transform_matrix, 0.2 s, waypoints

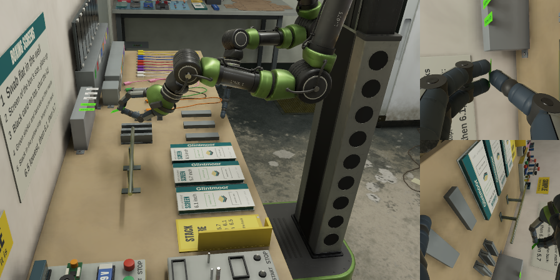R 337 8 913, 35 84 -41, 17 38 91, 126, tips 0 -75 146, 12 75 146, -12 74 147. L 650 154 961, 86 -36 -36, -33 15 -93, 0, tips 0 8 145, 12 -8 146, -12 -7 146. Base. Camera 590 1213 1463, -15 -85 -50, -99 15 5
right matrix: -0.923 0.166 0.347 0.337 0.385 0.380 0.841 0.008 0.007 0.910 -0.414 0.913; gripper: 0.126; thumb: 0.000 -0.075 0.146; index: 0.012 0.075 0.146; middle: -0.012 0.074 0.147
left matrix: -0.389 -0.330 0.860 0.650 -0.921 0.149 -0.360 0.154 -0.010 -0.932 -0.362 0.961; gripper: 0.000; thumb: 0.000 0.008 0.145; index: 0.012 -0.008 0.146; middle: -0.012 -0.007 0.146
base: 0.000 0.000 0.000

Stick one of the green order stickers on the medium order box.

right matrix: -0.936 0.129 0.327 0.358 0.352 0.320 0.880 0.079 0.009 0.938 -0.345 0.917; thumb: 0.000 -0.075 0.145; index: 0.012 0.074 0.147; middle: -0.012 0.074 0.146
left matrix: -0.573 -0.329 0.750 0.607 -0.819 0.268 -0.508 0.196 -0.034 -0.905 -0.423 0.959; thumb: 0.000 0.007 0.145; middle: -0.012 -0.005 0.146
